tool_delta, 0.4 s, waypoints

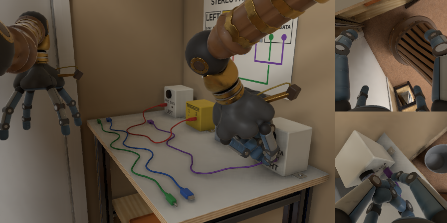R 216 273 617, 51 82 25, -74 57 -37, 0, tips 0 18 149, 10 4 178, 0 -24 110, -11 4 179. L -354 266 805, 6 99 -15, 77 -14 -62, 195, tips 0 110 179, 110 0 179, 0 -110 179, -110 0 179. Base. Camera 1127, 0 26 96, 100 0 0

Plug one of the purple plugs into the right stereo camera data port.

R501495504501500500500t500505495i487489492m500498504r513489492 L500500500 B500500500
